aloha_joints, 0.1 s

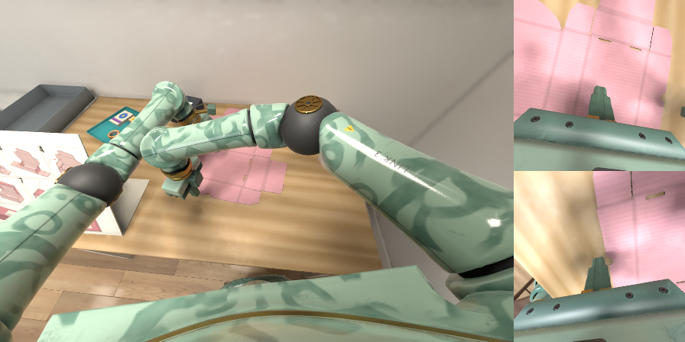R joints 92 -18 -106 65 115 -90 42, 424 156 50, -1 -1 -100, 93 -36 0, 0. L joints 68 13 -46 54 108 -112 -47, 592 91 54, -16 -44 -88, -94 35 0, 0. Torso joints 267. Base. Head -6 57. Camera 166 -7 528, 55 -6 -83, -11 -99 0
[1.184, 0.225, -0.808, 0.938, 1.889, -1.951, -0.814, 0.00, 1.608, -0.321, -1.846, 1.131, 2.005, -1.563, 0.731, 0.00, 0.267, 0.000, 0.000, 0.000, -0.113, 0.987]

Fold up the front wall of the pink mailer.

[1.183, 0.225, -0.808, 0.937, 1.889, -1.950, -0.816, 0.00, 1.603, -0.320, -1.850, 1.133, 1.989, -1.552, 0.731, 0.00, 0.267, 0.000, 0.000, 0.000, -0.113, 0.987]
